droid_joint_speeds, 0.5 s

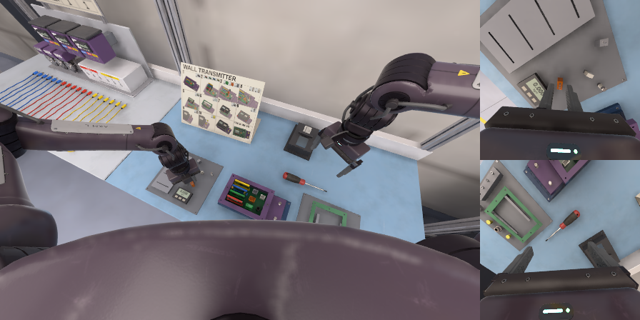R joints 136 62 -139 125 -73 11 -154, 385 -288 234, 0 0 -100, 87 50 0, 110. L joints 90 47 -125 111 -57 -12 0, 383 213 47, 0 0 -100, 49 -87 0, 24. Torso joints 865. Base. Head 0 60. Camera 122 0 692, 49 0 -87, 0 -100 0

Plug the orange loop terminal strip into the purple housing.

[0.00, 0.00, 0.00, 0.00, 0.00, 0.00, 0.00, 0.00, -0.08, -0.04, -0.01, -0.08, 0.07, -0.03, -0.02, 0.78, 0.000, 0.000, 0.000, 0.000, 0.00, 0.00]
